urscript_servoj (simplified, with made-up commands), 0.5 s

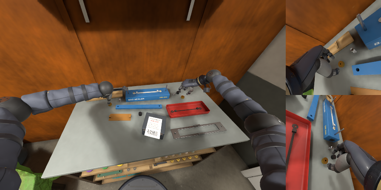R joints 64 42 -53 57 95 -67 -67, 682 -315 60, 19 -3 -98, 40 91 5, 24, tips 15 20 124, 15 74 126, 7 43 74, -10 40 66, -22 39 59. L joints 83 43 -95 100 42 -84 80, 602 244 58, -2 20 -98, -94 -34 -5, 24, tips 15 -20 124, 15 -74 126, 6 -44 74, -10 -40 66, -21 -39 60. Torso joints 630. Base. Head 0 43. Camera 133 0 546, 73 0 -68, 0 -100 0
right: servoj([1.1240, 0.7337, -0.9228, 0.9943, 1.6509, -1.1646, -1.1694])
right: rq_move(192)
right: set_thumb([0.015, 0.020, 0.124])
right: set_index([0.015, 0.074, 0.126])
right: set_middle([0.007, 0.043, 0.074])
right: set_ring([-0.010, 0.040, 0.066])
right: set_little([-0.022, 0.039, 0.059])
left: servoj([1.4468, 0.7430, -1.6603, 1.7453, 0.7257, -1.4742, 1.3998])
left: rq_move(192)
left: set_thumb([0.015, -0.020, 0.124])
left: set_index([0.015, -0.074, 0.126])
left: set_middle([0.006, -0.044, 0.074])
left: set_ring([-0.010, -0.040, 0.066])
left: set_little([-0.021, -0.039, 0.060])
set_torso([0.630])
set_base([0.000, 0.000, 0.0000])
set_head([-0.0008, 0.7510])

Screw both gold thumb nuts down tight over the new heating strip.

right: servoj([1.1109, 0.7223, -0.9195, 0.9694, 1.6524, -1.1589, -1.2055])
right: rq_move(193)
right: set_middle([0.006, 0.043, 0.073])
right: set_little([-0.021, 0.039, 0.059])
left: servoj([1.4313, 0.7399, -1.6645, 1.7356, 0.7124, -1.4619, 1.4054])
left: rq_move(191)
left: set_index([0.015, -0.073, 0.126])
left: set_middle([0.006, -0.043, 0.074])
set_base([0.000, 0.000, -0.0002])
set_head([0.0012, 0.7506])
